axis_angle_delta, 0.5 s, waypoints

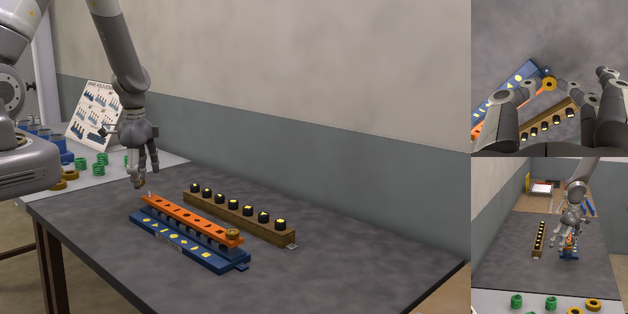R 468 145 960, 2 0 -100, 71 70 2, 24, tips 0 -25 175, 30 95 176, 0 22 178, -30 94 176. Camera -182 -915 1382, 67 69 -29, 71 -70 0

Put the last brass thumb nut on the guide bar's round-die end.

position: 0.2 -4.5 0.2; rotation: -0.02 0.00 1.00 15.4; gripper: 0.9; thumb: 0.0 0.7 -0.3; index: 0.0 0.0 0.0; middle: 0.0 -1.1 -0.3; ring: 0.0 0.0 0.0
